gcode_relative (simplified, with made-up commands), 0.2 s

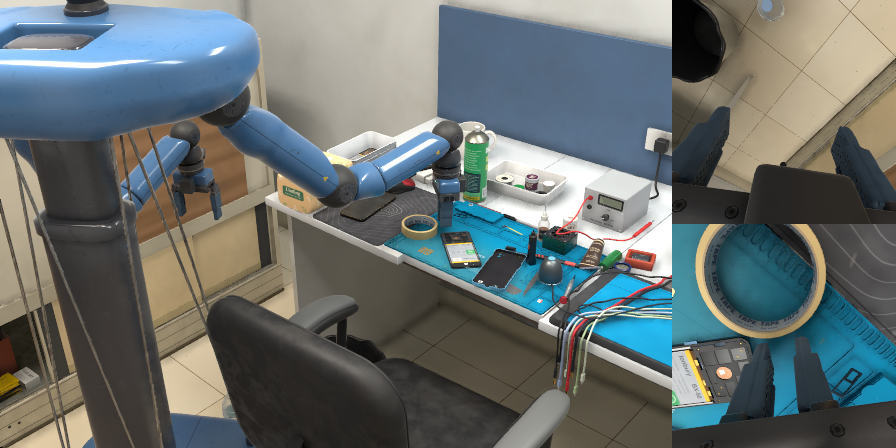R 471 -621 781, -1 1 -100, 96 28 0, 22. L 457 20 770, 2 -3 -100, 13 99 -3, 94. Base. Camera -1325 -737 1774, 85 19 -49, 19 -98 -4

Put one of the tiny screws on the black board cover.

T1 G91 G1 X11.9 Y2.1 Z5.1 A1.1 B0.4 C3.7 S21.7
